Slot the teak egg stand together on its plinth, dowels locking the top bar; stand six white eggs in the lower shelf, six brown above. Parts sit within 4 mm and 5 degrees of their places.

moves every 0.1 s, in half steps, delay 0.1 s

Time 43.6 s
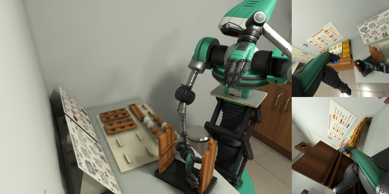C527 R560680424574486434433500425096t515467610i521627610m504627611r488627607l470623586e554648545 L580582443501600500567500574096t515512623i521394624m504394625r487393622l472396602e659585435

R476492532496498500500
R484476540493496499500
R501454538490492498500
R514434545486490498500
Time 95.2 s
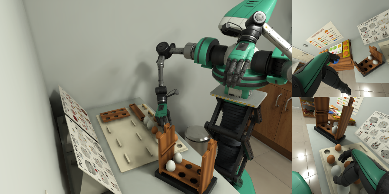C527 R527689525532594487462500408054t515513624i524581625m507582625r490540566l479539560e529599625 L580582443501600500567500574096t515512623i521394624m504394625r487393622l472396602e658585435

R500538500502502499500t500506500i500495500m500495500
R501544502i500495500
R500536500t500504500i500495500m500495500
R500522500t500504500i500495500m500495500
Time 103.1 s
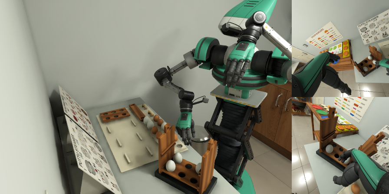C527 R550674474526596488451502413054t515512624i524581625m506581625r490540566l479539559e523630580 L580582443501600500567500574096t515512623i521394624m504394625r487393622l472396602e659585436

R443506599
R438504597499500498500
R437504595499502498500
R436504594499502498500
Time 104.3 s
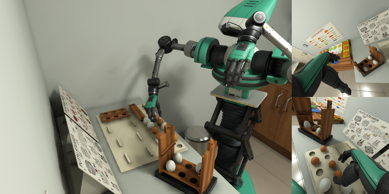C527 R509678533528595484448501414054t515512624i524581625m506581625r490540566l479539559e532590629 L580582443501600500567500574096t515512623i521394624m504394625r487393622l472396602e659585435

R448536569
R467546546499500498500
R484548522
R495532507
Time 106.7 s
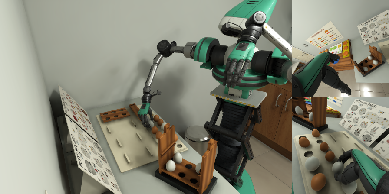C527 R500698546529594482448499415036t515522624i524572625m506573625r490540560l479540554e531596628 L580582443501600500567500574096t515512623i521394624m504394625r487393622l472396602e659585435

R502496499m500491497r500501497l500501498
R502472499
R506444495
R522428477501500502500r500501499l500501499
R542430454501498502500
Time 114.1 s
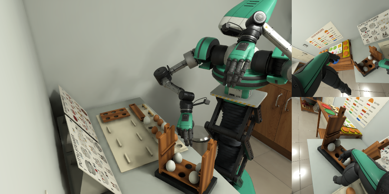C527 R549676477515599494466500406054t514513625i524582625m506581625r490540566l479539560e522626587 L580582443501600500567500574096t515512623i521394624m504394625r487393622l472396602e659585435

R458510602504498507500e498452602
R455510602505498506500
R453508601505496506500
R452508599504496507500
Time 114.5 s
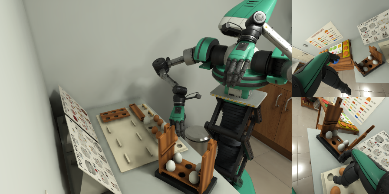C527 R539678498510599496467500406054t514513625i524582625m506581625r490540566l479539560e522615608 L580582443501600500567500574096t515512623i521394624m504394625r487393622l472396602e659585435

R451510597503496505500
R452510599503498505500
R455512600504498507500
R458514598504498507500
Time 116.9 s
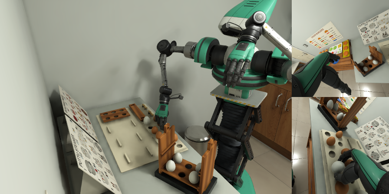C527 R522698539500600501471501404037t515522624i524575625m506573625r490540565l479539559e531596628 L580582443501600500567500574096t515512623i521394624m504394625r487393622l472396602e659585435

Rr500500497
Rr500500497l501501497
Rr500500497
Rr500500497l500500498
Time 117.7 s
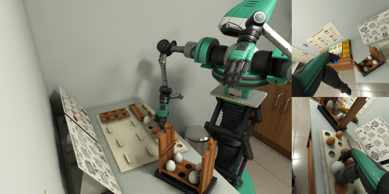C527 R522696539500600501471501404035t515522624i524573625m506572625r490541558l479540553e531595628 L580582443501600500567500574096t515512623i521394624m504394625r487393622l472396602e659585435

R520442447500496500500
R528454423501496502500
R533466407501496502500r499502499l500501499
R537476400501496502500
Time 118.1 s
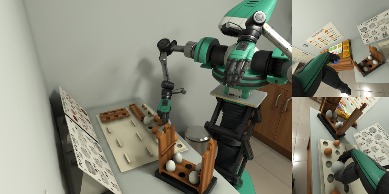C527 R526684529499600501473501404035t515522624i524573625m506572625r490541556l478541551e530596627 L580582444501600500567500574096t515512623i521394624m504394625r487393622l472396602e659585436

R540480398501494502500e464574426
R543484399501494502500
R541486400501496502500
R541488400501496502500
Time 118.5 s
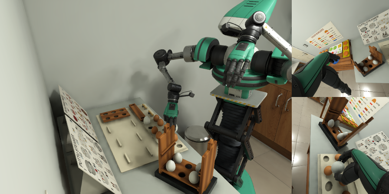C527 R534680508498600502476502403035t515522624i524573625m506572625r490543556l478542550e523611612 L580582443501600500567500574096t515512623i521394624m504394625r487393622l472396602e658585435

R540488398501494502500
R537488398501494502500
R532490396
R522492394499496503500e507524391
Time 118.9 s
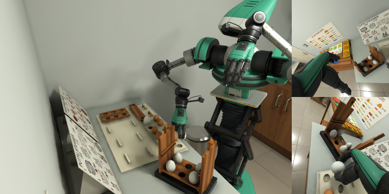C527 R542678487497600503480503402035t515522624i524573625m506572625r490543556l478542550e521624590 L580582443501600500567500574096t515512623i521394624m504394625r487393622l472396602e658585436

R512494393499494503500e512512393
R501496392e518506399
R493502394500496500500
R488516407501496502500
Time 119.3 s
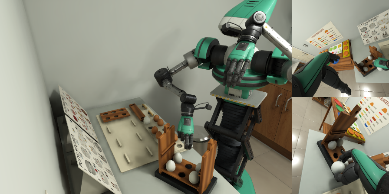C527 R545677461496600504483503401035t515522624i524573625m506572625r490543556l478542550e525628562 L580582443501600500567500574096t515512623i521394624m504394625r487393622l472396602e659585436

R488530423499496503500
R489542452
R494544479
R495530496
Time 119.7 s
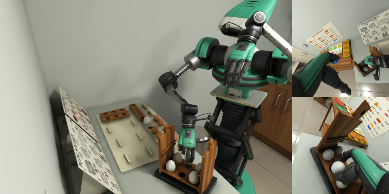C527 R544683448495600505486504401035t515522624i524573625m506572625r490543556l478542550e529629552 L580582443501600500567500574096t515512623i521394624m504394625r487393622l472396602e659585436

hold
hold
hold
R501502502
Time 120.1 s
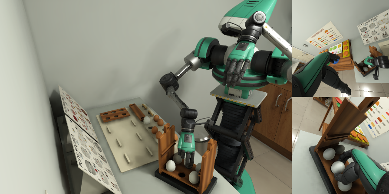C527 R543687447495600504486503401035t515522624i524573625m506572625r490543556l478542550e531630552 L580582443501600500567500574096t515512623i521394624m504394625r487393622l472396602e659585436

R501506502
R501508502
R500508500500498500500
R500506500500492500500
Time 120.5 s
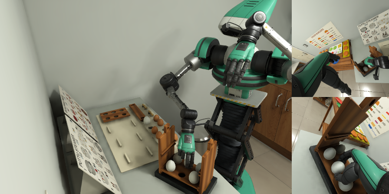C527 R543688447495600504486503401035t515522624i524573625m506572625r490543556l478542550e531631552 L580582443501600500567500574096t515512623i521394624m504394625r487393622l472396602e659585435

R500504500500488500500
R500502500500504500500
R500502500500522500500
R501502502500514500500
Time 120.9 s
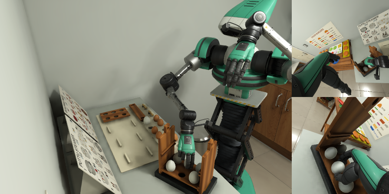C527 R543689447495600504489503401035t515522624i524573625m506572625r490543556l478542550e531631552 L580582443501600500567500574096t515512623i521394624m504394625r487393622l472396602e659585435

R500502500500496500500t503517497
R498502501500490500500
Rt502513497i499493499m499494498
Rt500504499i500498500m500498500
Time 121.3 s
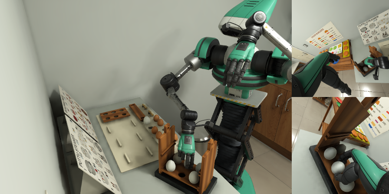C527 R543689447495600504486503401035t515522624i524573625m506572625r490543556l478542550e531631552 L580582443501600500567500574096t515512623i521394624m504394625r487393622l472396602e659585435

Rt499500500i500501500m500501500
Rt499499500i500501500m501502500
Rt499499500i500502500m500502500
Rt499498500i500502500m500502500
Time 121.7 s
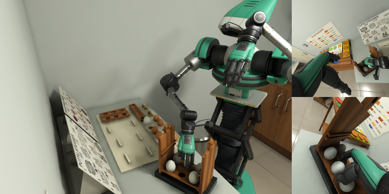C527 R543689447495600504486503401039t514520624i524575625m506574625r490543556l478542550e531631552 L580582443501600500567500574096t515512623i521394624m504394625r487393622l472396602e659585435

Rt500494500i500505500m500505500r500499501l500499501
Rr500499502l501497503
Ri500502500r500498506l500499504
Rt501499500r500499504l501499503
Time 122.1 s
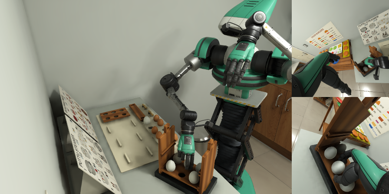C527 R543689447495600504486503401049t514515624i524580625m506578625r490542557l478540552e531631552 L580582443501600500567500574096t515512623i521394624m504394625r487393622l472396602e659585435

Rr501498504l501500505
Rr501498503
Rr500499503l500500504
Rl500500502
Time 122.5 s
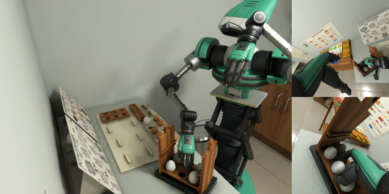C527 R543689447495600504486503401050t515515624i524579625m506579625r490539563l479539558e531631552 L580582443501600500567500574096t515512623i521394624m504394625r487393622l472396602e659585435

Rr500500502
R502494499r500500502
R503474501r500501501
R503448505r500501501e486478503
R504436521e478474514
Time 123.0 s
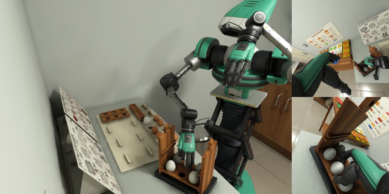C527 R544686447495600504486503401050t515515624i524579625m506579625r490540566l478539559e531631552 L580582443501600500567500574096t515512623i521394624m504394625r487393622l472396602e659585435

R508440538500502500500t500498500i500502500m500502500e474478529
R511454566
R510470589500502500500t500498500m500502500
R506486605
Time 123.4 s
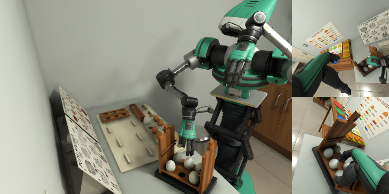C527 R545674457494600503485502401053t515513624i524581625m507581625r490540566l478539559e525626559 L580582443501600500567500574096t515512623i521394624m504394625r487393622l472396602e659585435

R499494608503502501500
R486500608503502501500
R472504604500502500500
R460506602500502500500
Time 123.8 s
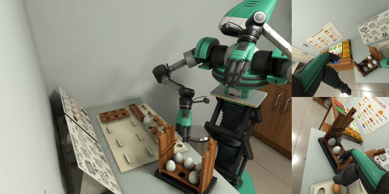C527 R542673481494600503484501401054t515513624i524581625m507581625r490540566l479539559e520623585 L580582443501600500567500574096t515512623i521394624m504394625r487393622l472396602e659585436

R452506599
R448506596503502501500
R446506595503504501500
R445504594
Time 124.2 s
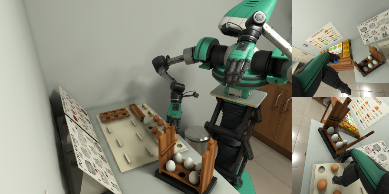C527 R533674499493600503482502402054t515513624i524581625m507581625r490540566l479539559e521616602 L580582443501600500567500574096t515512623i521394624m504394625r487393622l472396602e659585435

R444506592500502500500
R444506592500502500500
R443506590500502500500
R443506590500502500500
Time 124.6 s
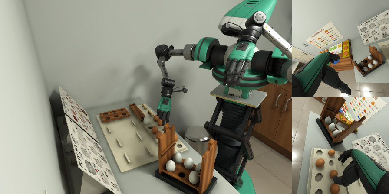C527 R521675519493600503480501402054t515513624i524581625m507581625r490540566l479539559e526602620 L580582443501600500567500574096t515512623i521394624m504394625r487393622l472396602e659585435

R441508591500502500500
R441508591500502500500e539446541
R443510590500502500500
R442512588500504500500
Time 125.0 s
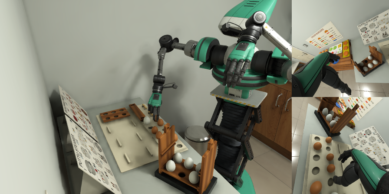C527 R507677540492600502479500402054t515513624i524581625m507581625r490540566l479539559e536586633 L580582443501600500567500574096t515512623i521394624m504394625r487393622l472396602e659585435

R444518587
R448528578500502500500
R456540568
R473546543499500503500
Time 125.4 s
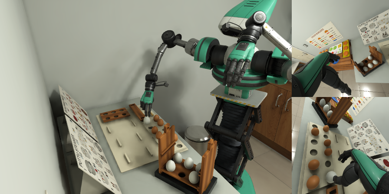C527 R497682555492600502477501403054t515513624i524581625m507581625r490540566l479539559e539582635 L580582443501600500567500574096t515512623i521394624m504394625r487393622l472396602e659585435

R486546521
R496530506500500500500
hold
hold
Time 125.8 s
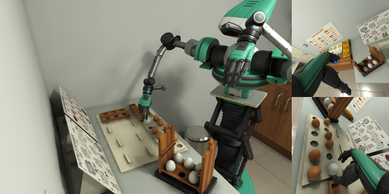C527 R494689559492600502477500403054t515513624i524581625m507581625r490540566l479539559e538586634 L580582443501600500567500574096t515512623i521394624m504394625r487393622l472396602e659585435

hold
hold
hold
R500518500t500505500i500495500m500495500
R498536501
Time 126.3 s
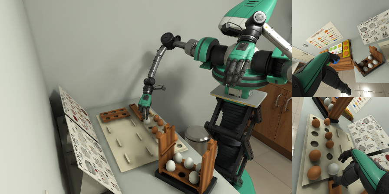C527 R494689559492600502477500403053t515513624i524581625m507581625r490540566l479539559e538585634 L580582443501600500567500574096t515512623i521394624m504394625r487393622l472396602e659585435

R497542499t500505500i500495500m500495500
R497534499t500504500i500495500m500495500
R498520501t500504500i500495500m500495500
R500506500t500504500i500495500m500495500
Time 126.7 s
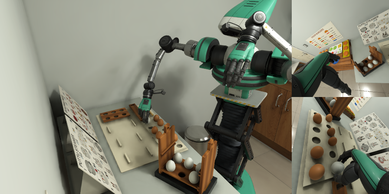C527 R494697559492600502477500403040t515519624i524574625m506574625r490540566l479539559e535590632 L580582443501600500567500574096t515512623i521394624m504394625r487393622l472396602e659585435

Rt500504500i499500500m500501500
Ri499498499m500499499
Rt501509498i499494499m500495498r500500498l500500498
Rt502515496i499490498m500491497r500500497l501500497
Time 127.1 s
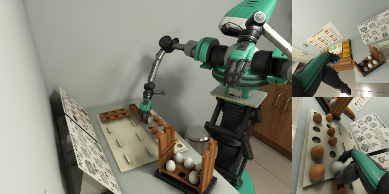C527 R494698559492600502477500403037t515521624i524573625m506573625r490540566l478539559e535590632 L580582443501600500567500574096t515512623i521394624m504394625r487393622l472396602e659585435

Rt502516496
Ri499490498m500491498r500500497l501501497
Rr500500497
Rr500500497l500500498
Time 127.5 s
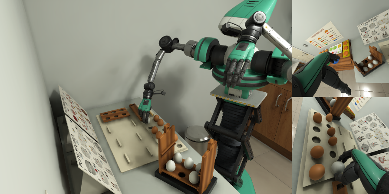C527 R494698559492600502477500403035t515522624i524573625m506572625r490540562l479540555e535590632 L580582443501600500567500574096t515512623i521394624m504394625r487393622l472396602e659585435

Rr500500497l500500498
hold
R501496502r500501497l500501498
R503474501
R504448495501500502500
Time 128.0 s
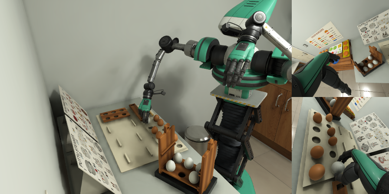C527 R494697559492600502477500403035t515522624i524572625m507572625r491541558l479541552e535589633 L580582443501600500567500574096t515512623i521394624m504394625r487393622l472396602e658585435

R515436477t501511498i499493499m499495499r499501499l500501499
R530440453501498502500t501512498m499494499
R545452430502496499500t501514497i499492498r499501499
R554464416502496499500t501516497i499491499m500493498r500501499
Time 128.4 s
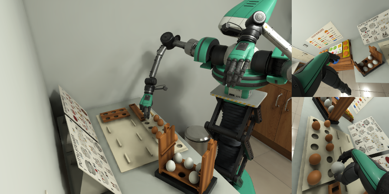C527 R497686555491600502477500403036t515521624i524572625m506571625r490541557l478542551e537584634 L580582444501600500567500574096t515512623i521394624m504394625r487393622l472396602e658585436

R555474411500496500500t501517496i499491498r500502499
R554478409
R559482409499496503500m500492497
R559482409
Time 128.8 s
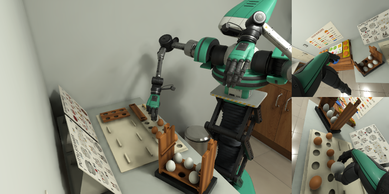C527 R509680537491600503480501402035t515522624i524572625m506571625r490543556l478542551e533589630 L580582443501600500567500574096t515512623i521394624m504394625r487393622l472396602e658585435

R559484409501496502500
R556484408
R558484407500496500500e465564432
R558484407500496500500e468560420
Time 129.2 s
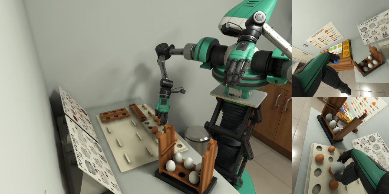C527 R523677515490599503483501402035t515522624i524572625m506571625r490543556l478542551e524606617 L580582443501600500567500574096t515512623i521394624m504394625r487393622l472396602e658585436

R556484408501494502500
R556486408
R554486407501496502500
R552486404501494502500
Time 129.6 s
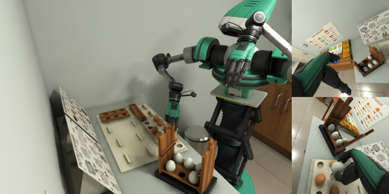C527 R533674498489599504486502401035t515522624i524572625m506571625r490543556l478542551e521615603 L580582443501600500567500574096t515512623i521394624m504394625r487393622l472396602e659585436

R544486401
R534486399498496501500
R512488397498496501500e508512397
R491492395500496500500
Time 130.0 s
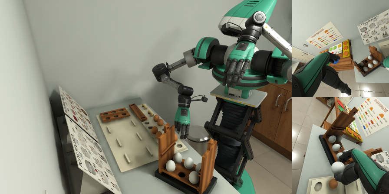C527 R542672477488599504489503401035t515522624i524572625m506571625r490543556l478542551e521624580 L580582443501600500567500574096t515512623i521394624m504394625r487393622l472396602e659585436

R473496395501496502500
R465502397499496503500i498490498m500494498
R466512398498496501500
R469522401498496501500
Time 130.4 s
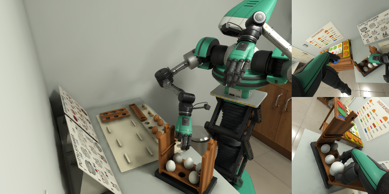C527 R539671455487599505492504400034t514522624i525572625m506570624r490543556l478542551e524624559 L580582443501600500567500574096t515512623i521394624m504394625r487393622l472396602e659585436

R478540413498496501500
R486556429
R491562457496498502500
R494554480
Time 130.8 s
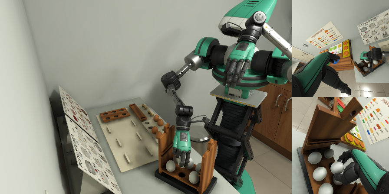C527 R535679437487599505495505400034t514522624i524572625m506570624r490543556l478542551e533625542 L580582443501600500567500574096t515512623i521394624m504394625r487393622l472396602e659585436

R495532496
R498512501498500501500
hold
hold
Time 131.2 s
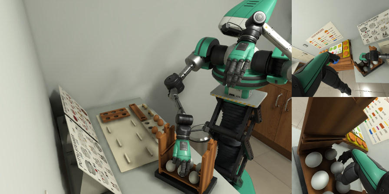C527 R534686434486599504495503400034t514522624i524572625m506570624r490543556l478542551e537627540 L580582443501600500567500574096t515512623i521394624m504394625r487393622l472396602e659585436

R496500502
R496502502m501495499
R496506502
R498508501
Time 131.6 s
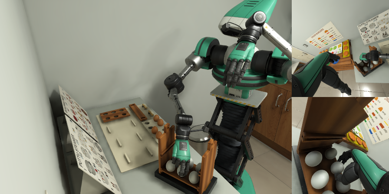C527 R534687434486599504495503400034t514522624i524572625m506570624r490543556l478542551e536627540 L580582443501600500567500574096t515512623i521394624m504394625r487393622l472396602e659585436

R500506500500492500500
R500504500500488500500
R498504501500504500500e497496499
R498504501500522500500
